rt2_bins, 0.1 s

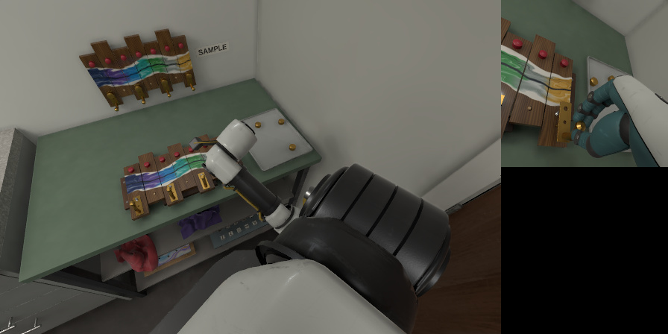R 379 -350 126, 0 0 -100, 74 -67 0, 8, tips 15 33 125, 24 56 125, 7 56 125, -10 43 56, -22 42 51. Base. Head -48 54. Camera 40 -58 685, 40 -43 -81, -74 -67 0

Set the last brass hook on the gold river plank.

0 128 128 125 128 128 128 255 128 128 128 128 128 128 128 128 128 128 128 128 128 128 128 128 128 128 128 128
